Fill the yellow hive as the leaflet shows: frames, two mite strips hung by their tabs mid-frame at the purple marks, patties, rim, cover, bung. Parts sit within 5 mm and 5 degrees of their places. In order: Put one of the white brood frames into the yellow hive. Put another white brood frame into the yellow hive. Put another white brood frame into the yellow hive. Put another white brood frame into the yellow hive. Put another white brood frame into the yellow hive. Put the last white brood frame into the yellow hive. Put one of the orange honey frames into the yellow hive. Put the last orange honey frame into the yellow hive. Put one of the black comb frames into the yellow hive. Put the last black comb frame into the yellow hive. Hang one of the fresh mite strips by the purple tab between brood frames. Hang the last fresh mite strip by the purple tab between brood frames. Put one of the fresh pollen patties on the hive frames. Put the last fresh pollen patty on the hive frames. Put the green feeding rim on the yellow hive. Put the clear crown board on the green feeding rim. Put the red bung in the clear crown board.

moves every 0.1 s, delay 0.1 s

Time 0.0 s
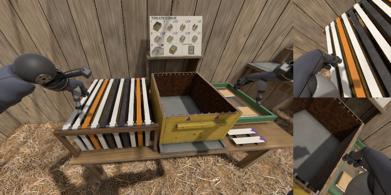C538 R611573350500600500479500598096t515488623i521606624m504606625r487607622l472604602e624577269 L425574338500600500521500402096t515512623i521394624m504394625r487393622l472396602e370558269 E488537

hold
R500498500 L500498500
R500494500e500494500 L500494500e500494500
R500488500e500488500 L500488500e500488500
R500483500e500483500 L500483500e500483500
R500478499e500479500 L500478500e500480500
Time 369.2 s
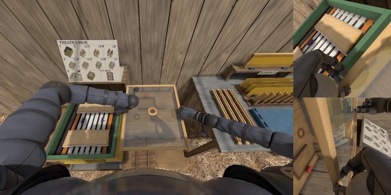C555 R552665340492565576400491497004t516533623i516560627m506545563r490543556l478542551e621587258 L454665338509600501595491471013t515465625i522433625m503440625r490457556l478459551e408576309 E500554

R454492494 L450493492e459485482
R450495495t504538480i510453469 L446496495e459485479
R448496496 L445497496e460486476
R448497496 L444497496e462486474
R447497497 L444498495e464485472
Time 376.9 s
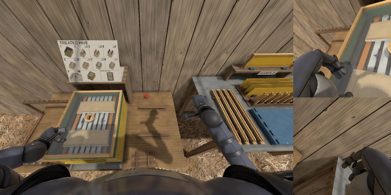C555 R571641337524591532496467594046t515505625i515588626m506543574r490540566l479539560e594620226 L373656291501599513571508430034t515478624i523428625m506429625r490460566l478461559e356550228 E500554

R544494472496514505500e511488473 L510500487501505501500e500495501
R545494471497514505500 L511501486501506501500
R545493471497514506500 L511500487502505501500
R544494471496515506500 L511501486502505501500
R543494473496514506500 L510500487502505501500
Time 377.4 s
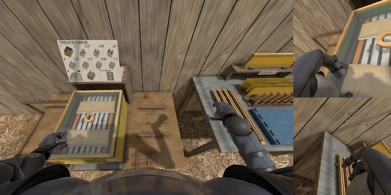C555 R595637321520596521525475593046t515505625i515588626m506543574r490540566l479539560e600612211 L379656284501599515564512424034t515478624i523428625m506429625r490460566l478461559e356548227 E500554

R540495475497513505500 L509500488501505501500
R532496480498510504500 L508501490500504500500e501499503
R521497486498507502500 L506501494501502500500e499499506
R511498493499504501500 L503500497
R504500497
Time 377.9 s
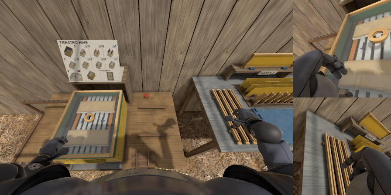C555 R613635309515598512546482587046t515505625i515588626m506543574r490540566l479539560e600606202 L383656279501598518557514419034t515478624i523428625m506429625r490460566l478461559e355548229 E500554

hold
R500500500
hold
Ri500501500m500500501
Rt499496500i502506500m499501512
Rt500490500i505512500m498515535
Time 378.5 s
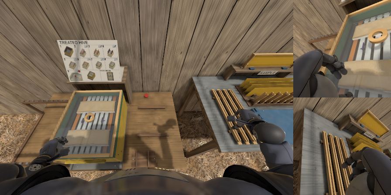C555 R614635308515598512547482587046t515505625i515588626m506543574r490540566l479539560e600606201 L384656279501598518558515420034t515478624i523428625m506429625r490460566l478461559e355548229 E500554

Rt500486499i506514499m499537546
Rt500488498i506510498m501557535
Rm502545514
Rm501526501
Ri501504499
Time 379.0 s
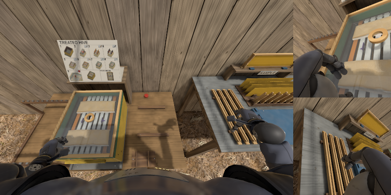C555 R614635308515598512547482587096t515489623i523602625m506597626r490540566l479539560e600606201 L384656279501598518558514420034t515478624i523428625m506429625r490460566l478461559e356548229 E500554

hold
B500500503
B500500510
B500500520
L500500499 B500500531
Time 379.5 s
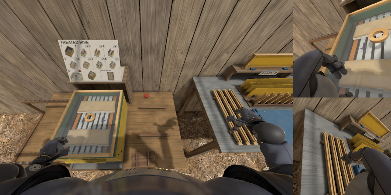C555 R614635308515598512547482587096t515488623i524605625m506606625r490540566l479539560e600606201 L384656279501598518558514420034t515478624i523428625m506429625r490460566l478461559e355548229 E500554

R499499501 B500500541
L499500499 B500500551
L499500499 B500500559
B500500565
B500500570
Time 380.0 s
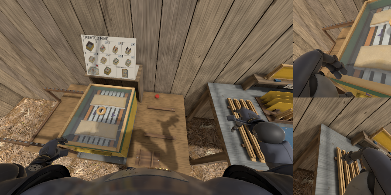C555 R614635308515598512547482587096t515488623i524605625m506606625r490540566l479539560e600606202 L383656278501598518558514420034t515478624i523428625m506429625r490460566l478461559e356548229 E500554

R500500500 B500500575
B500500579
R499500501 B500500581
B500500581
R500500500 L500500499 B500500580
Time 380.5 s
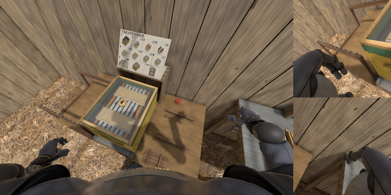C555 R614635308515598512547482587096t515488623i524605625m506606625r490540566l479539560e601606202 L383656278501598518558514420034t515478624i523428625m506429625r490460566l478461559e356548229 E500554

B500500577
L500500500 B500500573
B500500568
B500500561
B500500553
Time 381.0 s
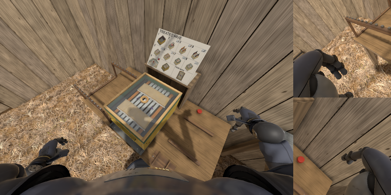C555 R614635308515598512547482587096t515488623i524605625m506606625r490540566l479539560e601606202 L383656278501598518558514420034t515478624i523428625m506429625r490460566l478461559e356548229 E500554

R501500499 B500500545
B500500535
L501500501 B500500525
B500500514
R501500499
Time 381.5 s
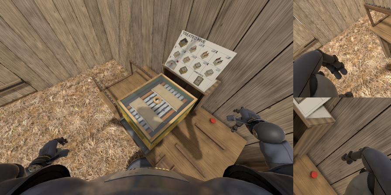C555 R614635308515598512547482587096t515488623i524605625m506606625r490540566l479539560e601606202 L384656278501598518558514420034t515478624i523428625m506429625r490460566l478461559e356548229 E500554

hold
hold
hold
hold
hold
R500501500 L500501500
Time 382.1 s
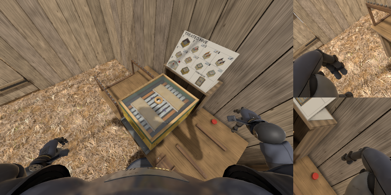C555 R614635308515598512547482587096t515488623i524605625m506606625r490540566l479539560e600606201 L384656278501598518558514420034t515478624i523428625m506429625r490460566l478461559e356548229 E500554

R500504500e500504500 L500504500e500504500
R500509500e500509500 L500508500e500509499
R500512500e500513500 L500512500e500512499
R500515500e501516500 L500515500e500515500
R500518500e501519500 L500519500e500519500
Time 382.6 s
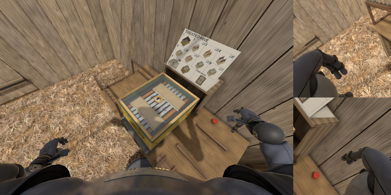C555 R614635308515598512547482587096t515488623i524605625m506606625r490540566l479539560e600605201 L383656278501598518558514420034t515478624i523428625m506429625r490460566l478461559e355547229 E500554

R500522500e500521500 L500522500e500522500
R500525500e498522500 L500524500e500524503
R500526500e497523499 L500526500e500525505
R500523500e499522500 L500523500e500523502
R500522500e500521500 L500522500e500522500
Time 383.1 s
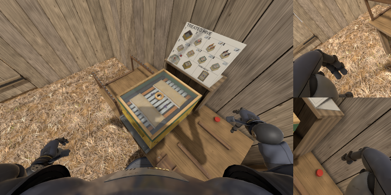C555 R614636308515598512547482587096t515488623i524605625m506606625r490540566l479539560e600605201 L384658278501598518558514419034t515478624i523428625m506429625r490460566l478461559e355548230 E500554

R500521500e500521500 L500521500e500521500
R500521500e500521500 L500520500e500521500
R500521500e500521500 L500521500e500521500
R500520500e501521500 L500520500e500520499
R500520500e501521500 L500521500e500521499
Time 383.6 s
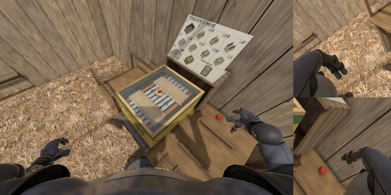C555 R614637308515598512547482587096t515488623i524605625m506606625r490540566l479539560e600605201 L384658278501598518558515420034t515478624i523428625m506429625r490460566l478461559e355548231 E500554

R500521500e500521500 L500522500e500522500
R500521500e500521500 L500521500e500521500
R500522500e499522500 L500521500e500521501
R500521500e500521500 L500521500e500521500
R500520500e500521500 L500520500e500520499
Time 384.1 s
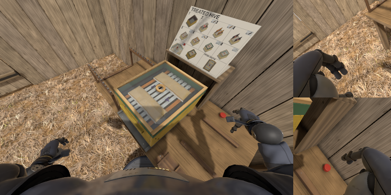C555 R614637308515598512547482587096t515488623i524605625m506606625r490540566l479539560e600605201 L384658278501598518558514420034t515478624i523428625m506429625r490460566l478461559e355548231 E500554

R500519500e501520500 L500519500e500520499
R500521500e500521500 L500521500e500521500
R500521500e500521500 L500521500e500521500
R500522500e499521500 L500522500e500522501
R500521500e500520500 L500520500e500521500
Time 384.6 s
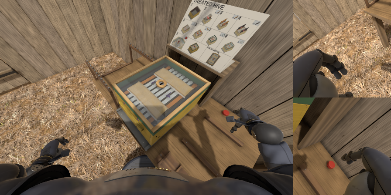C555 R614636308515598512547482587096t515488623i524605625m506606625r490540566l479539560e600605201 L384658278501598518558514419034t515478624i523428625m506429625r490460566l478461559e355548230 E500554

R500520500e500520500 L500519500e500520499
R500518500e501520500 L500519499e500519499
R501519500e501521500 L500520500e500520500
R500522500e500522500 L500522500e500522500
R500523500e500522500 L500522500e500522500
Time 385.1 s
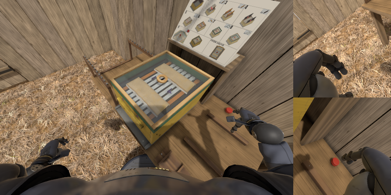C555 R615636308515598512547482587096t515488623i524605625m506606625r490540566l479539560e600605201 L384658278501598518558515420034t515478624i523428625m506429625r490460566l478461559e355548230 E500554

R500522500e500522500 L500522500e500522500
R500522500e500522500 L500522500e500522500
R500521500e500521500 L500521500e500521499
R500521500e500521500 L500521500e500521500
R500520500e500521500 L500520500e500521500
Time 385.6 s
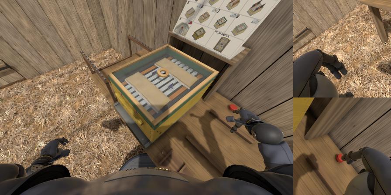C555 R614636308515598512547482587096t515488623i524605625m506606625r490540566l479539560e600605201 L383658278501598518558514419034t515478624i523428625m506429625r490460566l478461559e355548230 E500554

R500521500e500521500 L500521500e500521500
R500520500e500521500 L500520500e500520499
R500518500e501520500 L500518500e500518497
R500514500e503518501 L500513500e501515494
R500510500e502513501 L500510500e500511496
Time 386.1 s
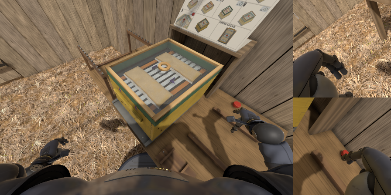C555 R614636308515598512547482587096t515488623i524605625m506606625r490540566l479539560e600605201 L383657278501598518558514420034t515478624i523428625m506429625r490460566l478461559e355548230 E500554

R500506499e500507500 L501506500e500507499
L500503500
hold
hold
hold
R505502504500501501500t500508501i500491501m500491500
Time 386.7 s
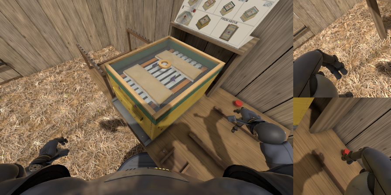C555 R614635308515598512547482587096t515488623i524605625m506606625r490540566l479539560e600606201 L384656278501598518558514420034t515478624i523428625m506429625r490460566l478461559e356548229 E500554

R510503509501503502500t500511501i500487501m500488500
R519506518501507504500t500515501i500488500m500488500
R527508525502510506500t500505501i500501500m500498500
R533509530503511507500t501520500i500493500m500490499r500500498l500500498
R537510533503512507500t500502500i500499500m500499500r500501500l500499500
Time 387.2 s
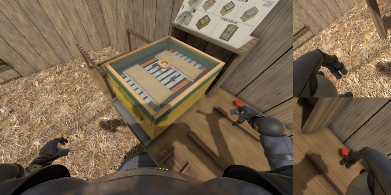C555 R622637315510599512556484582076t515502625i523593626m506594625r490540566l479539560e602609209 L384656278501598518558514420034t515478624i523428625m506429625r490460566l478461559e356548229 E500554

R538510534503513507500t501516499i500491500m500492500r500500499l500500499
R538510535503513508500t499494499i500499499m500500501r500500501l500500501
R538510535503514508500
R538510534503514507500
R538510534503513507500t500497500i500501500
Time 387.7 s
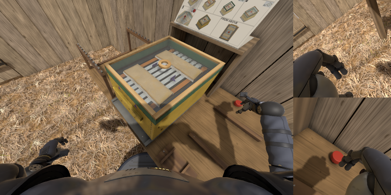C555 R642642333499599516575490565064t515509624i523587625m506588626r490540566l479539559e605612232 L384656278501598518558514420034t515478624i523428625m506429625r490460566l478461559e355548229 E500554

R538510534503513507500
R535510531503512506500
R530509528503511505500
R522506520502508504500
R513503512502505502500
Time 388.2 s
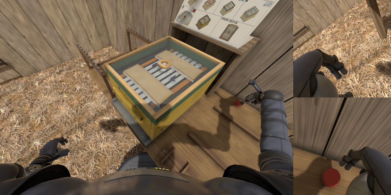C555 R660648350490597522589499546068t515506624i523588625m506589626r490540566l479539560e606608257 L383656278501598518558514420034t515478624i523428625m506429625r490460566l478461559e355548229 E500554

R506501505
R502501502500501500500
hold
hold
R500506500
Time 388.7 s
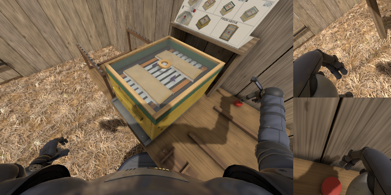C555 R664649354489597523591500542068t515506624i523588625m506589626r490540566l479539560e606606262 L384656278501598518558514420034t515478624i523428625m506429625r490460566l478461559e356548229 E500554

R500513501
R500520503
R500524504
R500524502
R500521500
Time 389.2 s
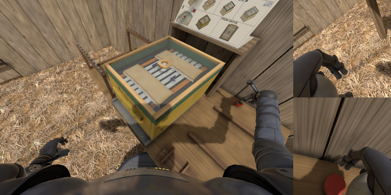C555 R664656355489597523591500542068t515506624i523588625m506589626r490540566l479539560e604606265 L384656278501598518558514420034t515478624i523428625m506429625r490460566l478461559e355548229 E500554

R500515500
R500510500
R500505500
hold
hold
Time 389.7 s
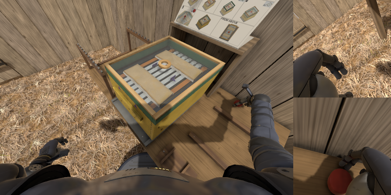C555 R664664355489597523591500542068t515506624i523588625m506589626r490540566l479539560e603607267 L384656278501598518558514420034t515478624i523428625m506429625r490460566l478461559e355548229 E500554

Rt500504500i500495500m500496499
Rt500505500i500494500m500495499
Rt500505500i500494500m500495500
Rt500505500i500495500m500495500
Rt500504500i500495500m500495500
Rt500504500i500495500m500495500
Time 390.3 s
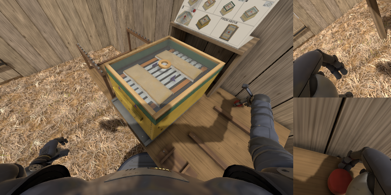C555 R664664355489597523591500542055t515511624i523581625m506582625r490540566l479539560e603607267 L384656278501598518558514420034t515478624i523428625m506429625r490460566l478461559e356548229 E500554

Rt500504500i500495500m500495500
Rt500504500i500496500m500495500
Rt500504500i500496500m500495500
Rt500500499i500501500m501500500
Rt500508499i500497500m500497499r500500499l500500499
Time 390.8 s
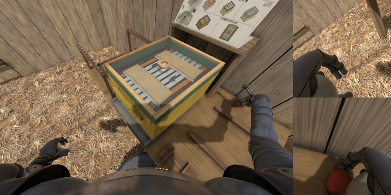C555 R664664355489597523591500542044t515515625i524574625m506576625r490540566l479539560e603607267 L384656278501598518558514420034t515478624i523428625m506429625r490460566l478461559e356548229 E500554

Rt501517497i499493499m500493498r500500497l501500497
Rt502522496i499490498m500490497
Ri499490498m500490497r500500497l501501497
Rt501521496i499489498m500488497r500500497
Rr500500497l500500498
